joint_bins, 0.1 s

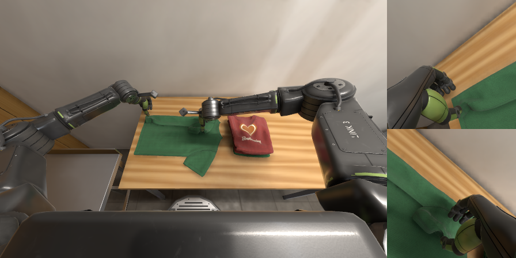R joints 86 23 -111 100 48 -66 93, 497 -44 59, -10 1 -100, 100 1 -10, 41, tips 15 19 124, 21 75 125, 4 75 125, -13 76 122, -27 78 109. L joints 66 47 -75 91 49 -63 49, 576 243 81, -7 0 -100, -100 -1 7, 34, tips 15 -22 124, 21 -71 125, 4 -71 125, -12 -72 122, -27 -73 109. Torso joints 461. Base. Head 0 55. Camera 97 1 599, 57 0 -82, 0 -100 0

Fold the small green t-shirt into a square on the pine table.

126 127 128 125 128 130 127 110 128 128 128 128 128 128 128 128 128 128 128 128 128 128 128 128 128 128 128 128 128 128 91 128 128 128 128 128 128 128 128 128 128 128 128 128 128 128 128 128 128 128 128 128
